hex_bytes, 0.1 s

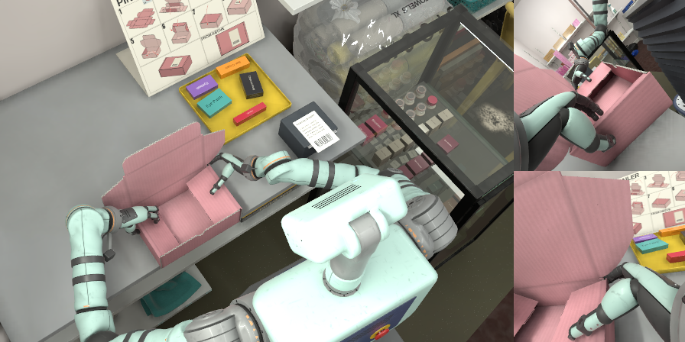R -30 1426 767, -75 53 -39, -37 15 92, 79, tips 17 -10 103, 16 80 107, 3 83 105. L -181 1435 627, 17 98 11, -80 20 -56, 38, tips 13 -17 104, 17 -68 105, 3 -67 105. Base. Camera 2340, 6 87 48, 100 -7 0

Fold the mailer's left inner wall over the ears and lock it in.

800800800800800800323800800800800800800800800800800800800800800800B91800800800800800800800800800800800800
